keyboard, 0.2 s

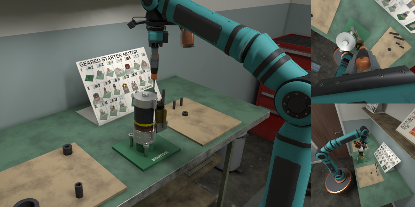R 7 314 992, 0 100 1, -4 -1 100, 31. Base. Camera 654, 2 44 90, 100 -4 0

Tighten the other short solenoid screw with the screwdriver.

> r3 e11 x10
